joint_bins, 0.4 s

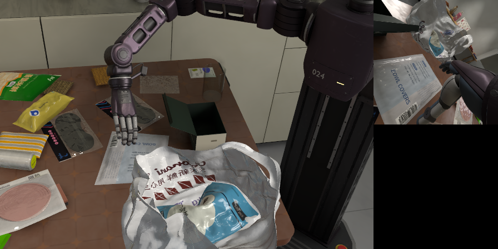R joints 88 77 -110 79 132 -47 -84, 471 -402 872, 14 -7 -99, 48 87 0, 81, tips 13 -24 95, 18 103 96, 3 103 97, -11 104 94, -24 98 78. Torso joints 650. Base. Camera 1134 292 1720, -61 -45 -65, -63 78 6

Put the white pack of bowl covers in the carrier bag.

107 114 116 118 156 153 100 255 128 128 128 128 128 128 128 128 128 128 128 128 128 128 128 128 128 128 128
